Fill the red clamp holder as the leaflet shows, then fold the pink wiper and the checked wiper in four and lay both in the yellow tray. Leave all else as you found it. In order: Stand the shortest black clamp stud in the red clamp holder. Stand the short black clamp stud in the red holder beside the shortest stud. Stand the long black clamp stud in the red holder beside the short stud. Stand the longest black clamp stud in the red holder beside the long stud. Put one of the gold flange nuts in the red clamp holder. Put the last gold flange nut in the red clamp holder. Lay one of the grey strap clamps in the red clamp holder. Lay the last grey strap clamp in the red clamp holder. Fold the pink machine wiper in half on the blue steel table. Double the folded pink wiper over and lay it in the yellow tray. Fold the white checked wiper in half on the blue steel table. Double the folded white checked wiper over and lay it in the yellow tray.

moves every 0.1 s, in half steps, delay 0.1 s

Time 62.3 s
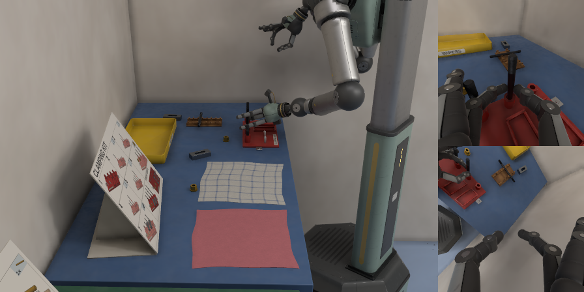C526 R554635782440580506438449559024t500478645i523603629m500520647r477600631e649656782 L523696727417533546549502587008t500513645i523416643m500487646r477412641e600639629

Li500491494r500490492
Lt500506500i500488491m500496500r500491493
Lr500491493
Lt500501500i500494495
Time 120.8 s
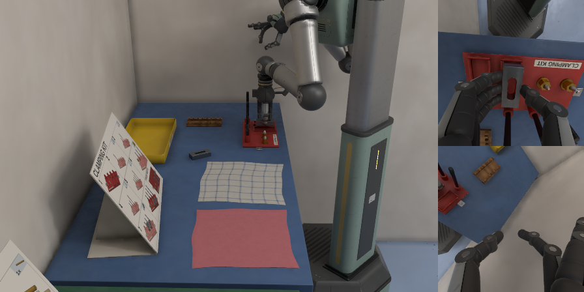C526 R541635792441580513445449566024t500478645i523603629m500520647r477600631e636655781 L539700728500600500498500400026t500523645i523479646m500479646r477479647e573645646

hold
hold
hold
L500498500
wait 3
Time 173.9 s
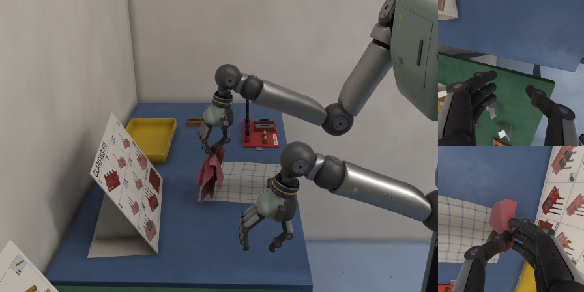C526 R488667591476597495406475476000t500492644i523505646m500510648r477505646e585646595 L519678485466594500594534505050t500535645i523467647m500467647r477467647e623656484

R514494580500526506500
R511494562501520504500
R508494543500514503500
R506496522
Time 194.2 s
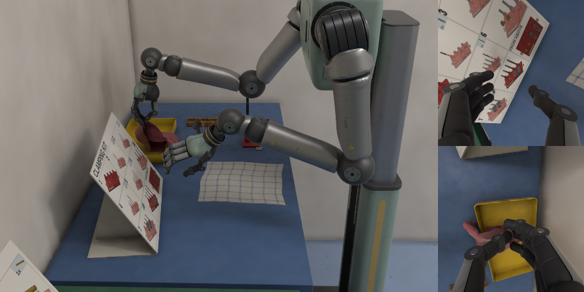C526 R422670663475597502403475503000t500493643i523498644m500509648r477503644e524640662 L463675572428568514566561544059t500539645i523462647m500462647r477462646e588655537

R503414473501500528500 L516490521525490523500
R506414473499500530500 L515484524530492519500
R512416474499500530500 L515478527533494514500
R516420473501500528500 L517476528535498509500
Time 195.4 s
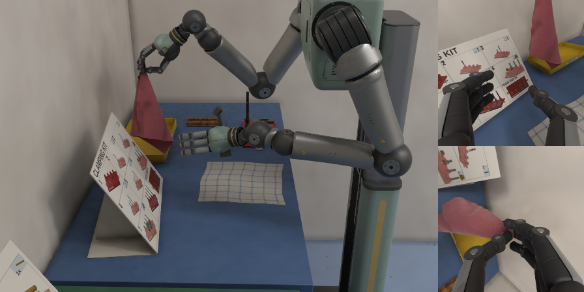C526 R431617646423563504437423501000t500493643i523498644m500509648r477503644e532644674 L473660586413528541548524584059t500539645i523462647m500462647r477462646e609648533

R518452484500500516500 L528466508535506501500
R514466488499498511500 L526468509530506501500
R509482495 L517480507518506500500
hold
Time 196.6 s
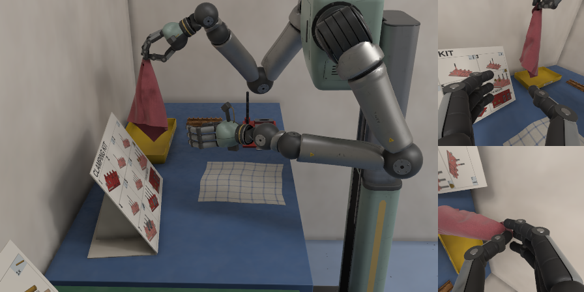C526 R435606643415553502447415502000t500493643i523498644m500509648r477503644e531642680 L479651589416514552553500585059t500539645i523462647m500462647r477462646e612645527

hold
hold
hold
hold
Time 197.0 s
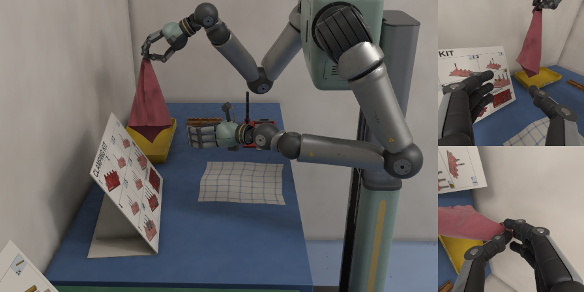C526 R435606643416553502447415502000t500493643i523498644m500509648r477503644e531642680 L479651588416514552553500585059t500539645i523462647m500462647r477462646e612645527

hold
hold
hold
hold
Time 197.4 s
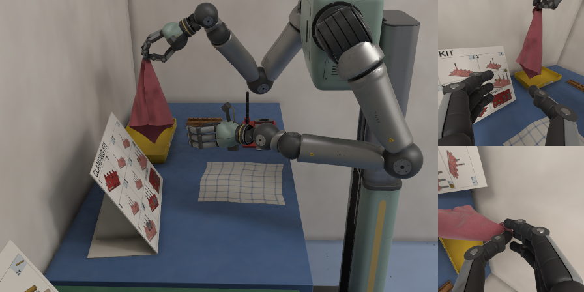C526 R435606643415553502447415502000t500493643i523498644m500509648r477503644e531642680 L479651588416514552553500585059t500539645i523462647m500462647r477462646e612645527

hold
hold
hold
hold
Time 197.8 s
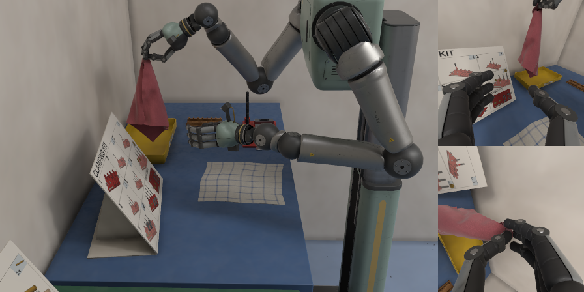C526 R435606643415553502447415502000t500493643i523498644m500509648r477503644e531642680 L479651588416514552553500585059t500539645i523462647m500462647r477462646e612645527

hold
hold
hold
hold
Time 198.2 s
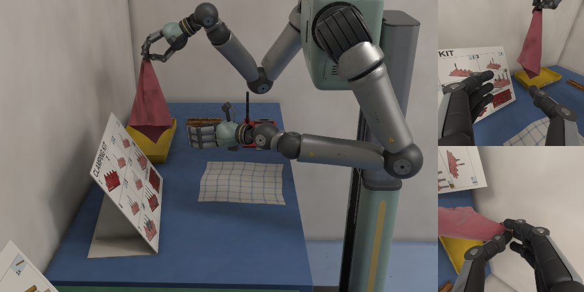C526 R435606643415553502447415502000t500493643i523498644m500509648r477503644e531642680 L479651588416514552553500585059t500539645i523462647m500462647r477462646e612645527

hold
hold
hold
hold
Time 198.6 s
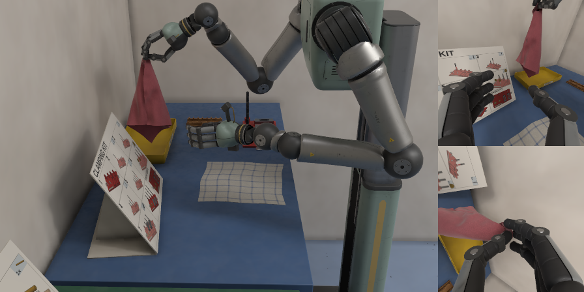C526 R435606643415553502447415502000t500493643i523498644m500509648r477503644e531642680 L479651588416514552553500585059t500539645i523462647m500462647r477462646e612645527

hold
B498501500
B493506500
B486513499
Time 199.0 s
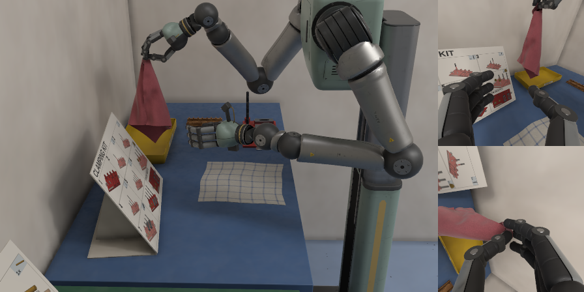C526 R435606643416553502447415502000t500493643i523498644m500509648r477503644e531642680 L479651588416514552553500585059t500539645i523462647m500462647r477462646e612645527

B479520499
B472525499
B466530499
R505496496 B461535499
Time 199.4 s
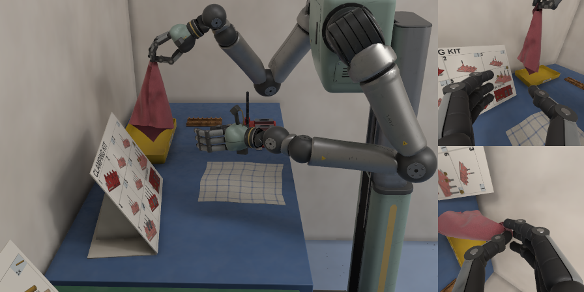C526 R444606635416553502447416502000t500493643i523498644m500509648r477503644e540642672 L487651581416514553553500585059t500539645i523462647m500462647r477462646e621645518

B456539499
B453542498
B451544498
R505496496501500502500 B451544498
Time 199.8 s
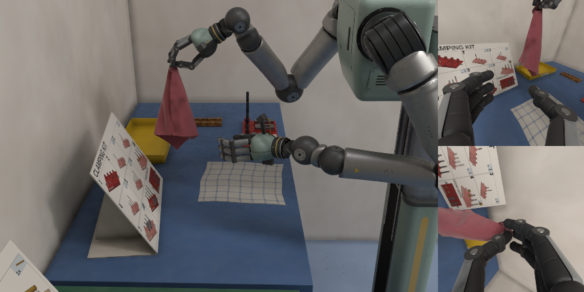C526 R462606619416554503447416502000t500493643i523498644m500509648r477503644e558642655 L505651564416514553553500585059t500539645i523462647m500462647r477462646e639645501

B450544499
B451544499
B453542498
B456539498
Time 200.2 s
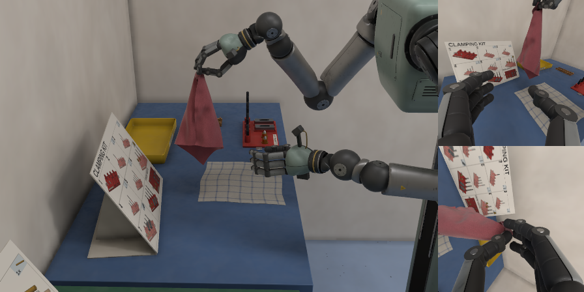C526 R484606598415553504447415502000t500493643i523498644m500509648r477503644e580642635 L527651544417514553554500584059t500539645i523462647m500462647r477462646e659645481

B460536499
B466531499
R498502504 B472526499
B478520499
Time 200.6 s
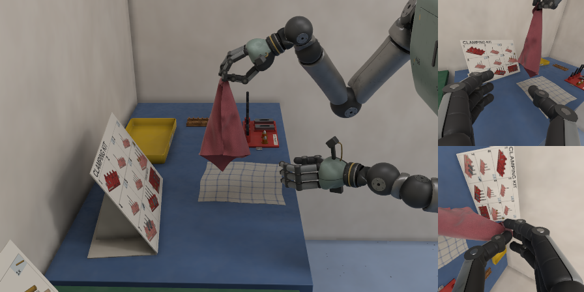C526 R502605582415553504447415502000t500493643i523498644m500509648r477503644e597642619 L544651527417514554554500584059t500539645i523462647m500462647r477462646e676645464

B485513499
B492507500
hold
hold
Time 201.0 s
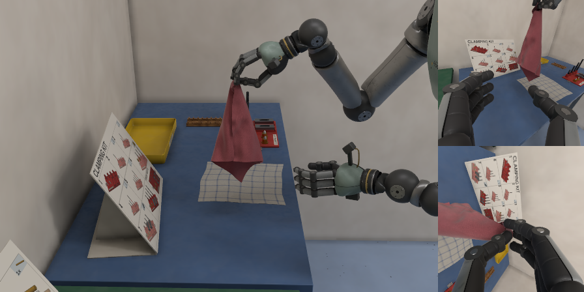C526 R509606575415553504447415502000t500493643i523498644m500509648r477503644e604642612 L551651520417514554554500584059t500539645i523462647m500462647r477462646e683645457

hold
hold
L506498498
hold
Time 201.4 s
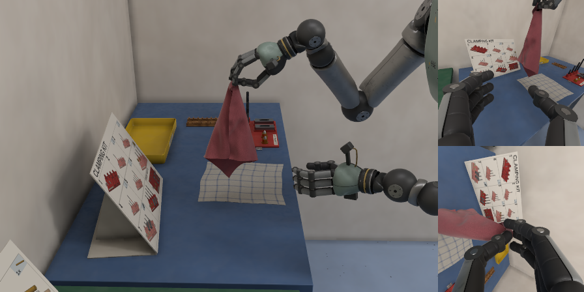C526 R507606576415553504447415502000t500493643i523498644m500509648r477503644e604642612 L550651521417514554554500584059t500539645i523462647m500462647r477462646e683645457

hold
hold
hold
hold
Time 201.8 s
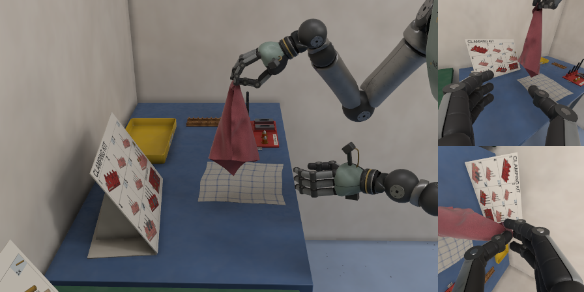C526 R508606576415553504447415502000t500493643i523498644m500509648r477503644e604642612 L551651521417514554554500584059t500539645i523462647m500462647r477462646e683645457

hold
hold
hold
hold
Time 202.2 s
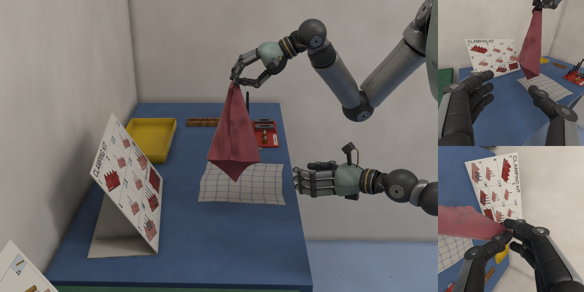C526 R508606576415553504447415502000t500493643i523498644m500509648r477503644e604642612 L551651521417514554554500584059t500539645i523462647m500462647r477462646e683645457

hold
hold
hold
hold
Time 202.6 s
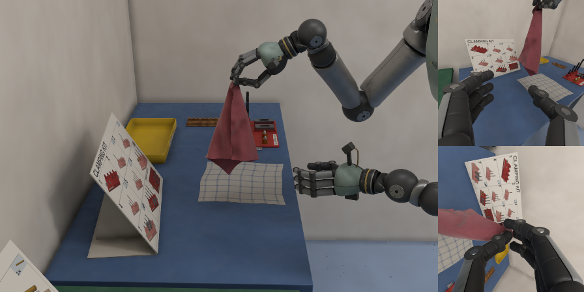C526 R508606576415553504447415502000t500493643i523498644m500509648r477503644e604642612 L550651521417514554554500584059t500539645i523462647m500462647r477462646e683645457

hold
hold
hold
hold
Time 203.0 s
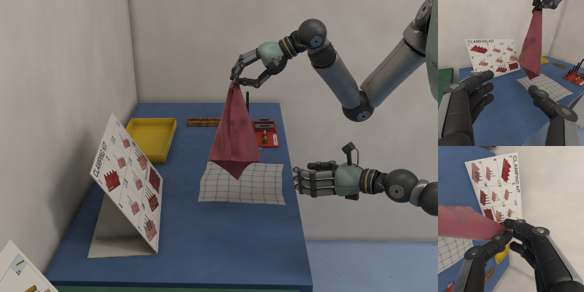C526 R508606576415553504447415502000t500493643i523498644m500509648r477503644e604642612 L551651521417514554554500584059t500539645i523462647m500462647r477462646e683645457

hold
hold
hold
hold
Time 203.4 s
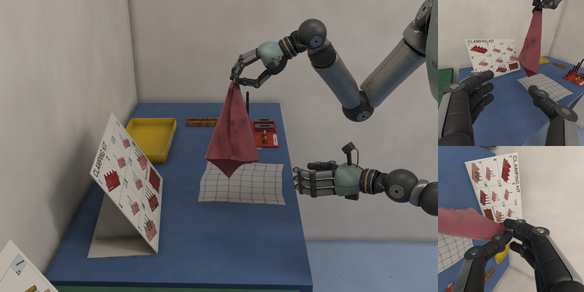C526 R508606576415553504447415502000t500493643i523498644m500509648r477503644e604642612 L551651521417514554554500584059t500539645i523462647m500462647r477462646e683645457

hold
hold
hold
hold
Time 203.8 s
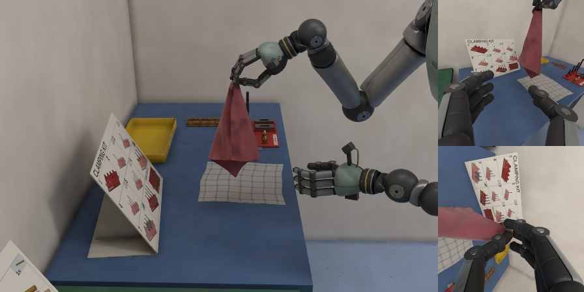C526 R508606576415553504447415502000t500493643i523498644m500509648r477503644e604642612 L551651521417514554554500584059t500539645i523462647m500462647r477462646e683645457

hold
hold
hold
hold
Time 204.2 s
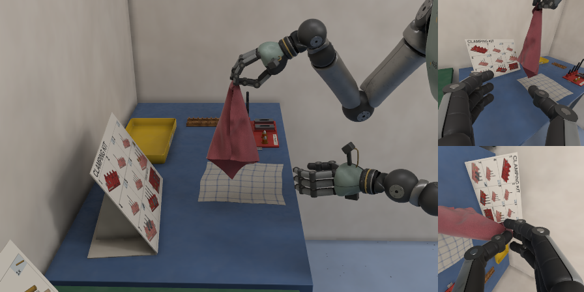C526 R508606576415553504447415502000t500493643i523498644m500509648r477503644e604642612 L551651521417514554554500584059t500539645i523462647m500462647r477462646e683645457

hold
hold
hold
hold
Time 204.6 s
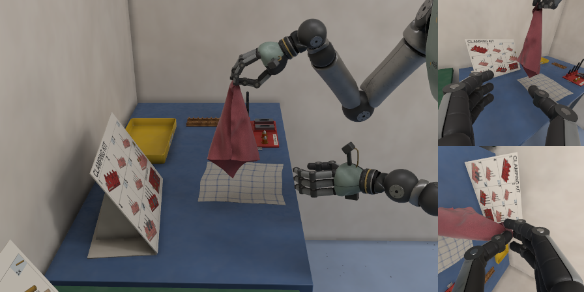C526 R508606576415553504447415502000t500493643i523498644m500509648r477503644e604642612 L551651521417514554554500584059t500539645i523462647m500462647r477462646e683645457

hold
hold
hold
hold
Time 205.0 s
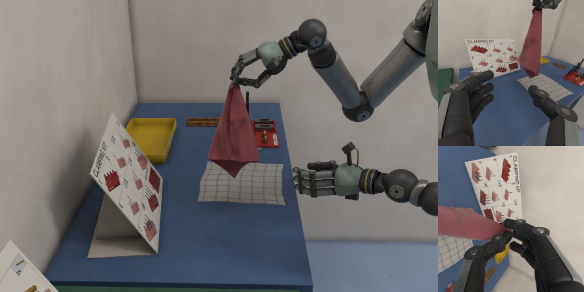C526 R508606576415553504447415502000t500493643i523498644m500509648r477503644e604642612 L551651521417514554554500584059t500539645i523462647m500462647r477462646e683645457

hold
hold
hold
hold
